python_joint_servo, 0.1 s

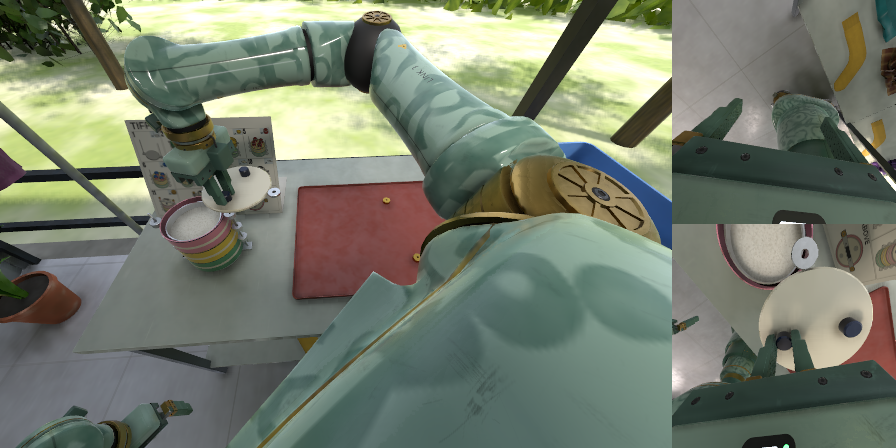R joints 107 35 -98 95 132 -105 64, 500 -163 1064, 0 1 -100, 46 -89 -1, 21. L joints 2 6 -9 112 56 -135 61, 343 218 769, 0 0 -100, 0 -100 0, 110. Torso joints 356. Base. Head -50 52. Camera 109 -58 1386, 40 -47 -78, -76 -65 0
right.servo_j([1.861, 0.610, -1.715, 1.654, 2.300, -1.831, 1.125])
right.gripper.move(0.021)
left.servo_j([0.029, 0.097, -0.153, 1.950, 0.970, -2.363, 1.069])
left.gripper.move(0.110)
torso.move(0.356)
base.move(0.000, 0.000, 0.000)
head.move(-0.866, 0.899)

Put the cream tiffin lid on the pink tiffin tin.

right.servo_j([1.831, 0.442, -1.668, 1.427, 2.309, -1.877, 0.940])
right.gripper.move(0.012)
left.servo_j([0.028, 0.097, -0.152, 1.950, 0.971, -2.362, 1.068])
